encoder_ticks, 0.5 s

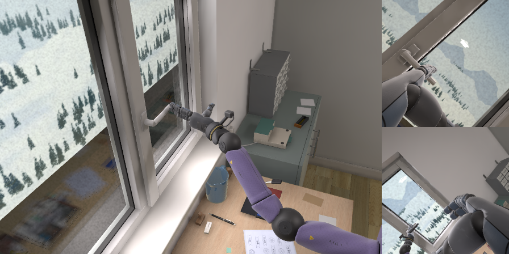R joints 91 40 -29 125 -108 70 -54, 402 -95 1464, 9 99 -7, 99 -10 -5, 83, tips 17 -11 104, 26 92 107, 7 92 107. L joints 86 38 -31 50 29 -27 99, 757 493 1399, 91 -42 7, -41 -90 -12, 83, tips 17 11 104, 26 -129 85, 7 -129 85. Torso joints 381. Camera -132 911 1999, 75 -33 -58, -43 -90 -5
3083,2504,1722,3467,823,2850,1430,83,17,-11,104,26,92,107,7,92,107,3030,2479,1697,2620,2384,1744,3176,83,17,11,104,26,-129,85,7,-129,85,381

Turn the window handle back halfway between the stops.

3084,2504,1722,3467,824,2850,1431,83,17,-11,104,26,92,107,7,92,107,3128,2428,1643,2413,2534,1832,3007,83,17,11,104,26,-129,84,7,-129,84,381
